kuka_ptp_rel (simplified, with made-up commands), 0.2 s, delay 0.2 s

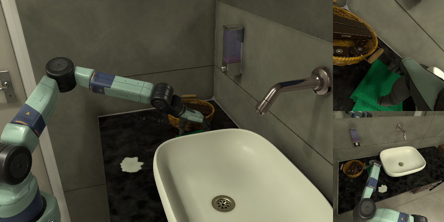R joints 79 -68 103 88 95 45 -43, 384 563 52, 5 6 -100, 68 73 7, 81, tips 15 -1 124, 21 95 125, 4 95 126, -13 95 121, -28 96 106. Camera 829 -441 729, -44 77 -46, 88 47 -5

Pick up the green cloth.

PTP_REL {A1 0.16, A2 -0.47, A3 0.60, A4 0.14, A5 0.83, A6 -0.52, A7 -0.61}
GRIP(74.4)
SET_thumb({thumb_x 0.1, thumb_y 6.0, thumb_z 0.0})
SET_index({index_x -0.6, index_y -6.6, index_z -0.7})
SET_middle({middle_x -0.8, middle_y -4.2, middle_z -0.8})
SET_ring({ring_x 0.0, ring_y -5.2, ring_z 0.0})
SET_little({little_x 0.1, little_y -4.2, little_z 1.8})
